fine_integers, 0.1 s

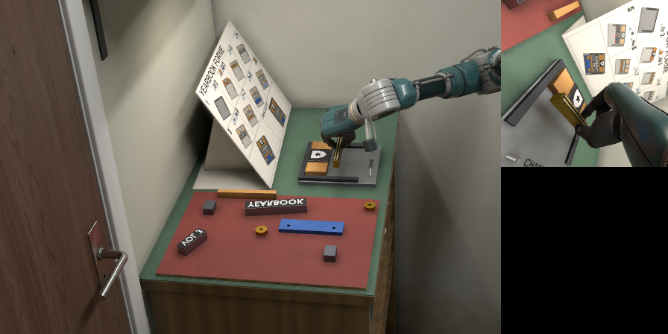R 451 -396 66, -6 -53 -84, 99 -14 1, 0, tips 15 37 124, 16 58 126, 7 45 63, -10 42 56, -22 42 51. Base. Camera 476 1348 1096, 9 -85 -52, -99 -6 -9
45054,-39646,6596,20395,17720,-5840,0,1506,3697,12384,1611,5772,12574,677,4533,6267,-1046,4225,5601,-2208,4209,5060,0,0,0

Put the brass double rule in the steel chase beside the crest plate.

44746,-39487,5841,20230,17523,-5409,0,2049,7518,10189,2522,1560,9872,673,4448,6339,-1067,4245,5591,-2166,4210,5042,-11,2,-2
